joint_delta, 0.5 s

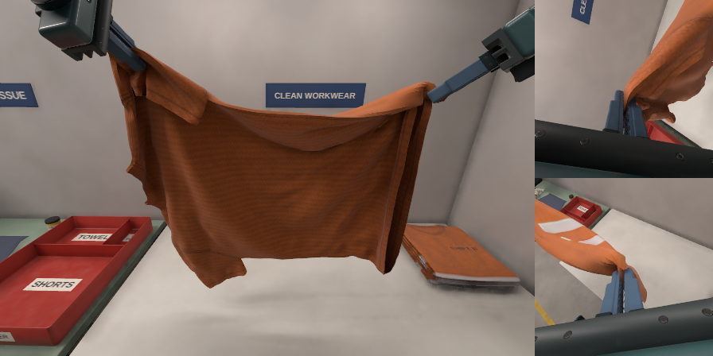R joints 133 51 -97 72 -53 77 -20, 543 -254 1451, 51 56 -65, 74 -67 0, 4. L joints 109 41 -48 88 -112 97 -52, 539 241 1504, 83 -15 -53, -55 -6 -84, 4. Torso joints 500. Base. Head 3 22. Camera 119 5 1466, 93 5 -37, 5 -100 0

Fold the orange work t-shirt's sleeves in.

R501502501503501501500498 L501501501501501501500499 B467500500
